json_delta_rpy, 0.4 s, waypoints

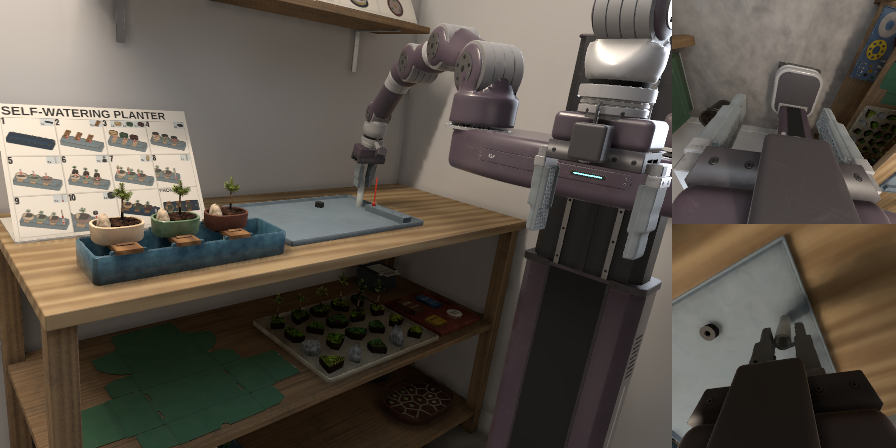R -180 -730 83, -5 -20 -98, -97 26 -1, 28. L 377 166 252, 0 0 -100, 0 -100 0, 94. Base. Camera 928 373 380, -65 -71 -27, -75 65 10

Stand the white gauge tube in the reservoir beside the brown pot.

{"right": {"position": {"x": 0.1, "y": 0.4, "z": -0.9}, "rotation": {"roll": -0.1, "pitch": 0.0, "yaw": 0.0}, "grip": 0.22}, "left": {"position": {"x": 0.1, "y": 0.7, "z": -0.2}, "rotation": {"roll": 0.0, "pitch": 0.1, "yaw": 0.0}}}
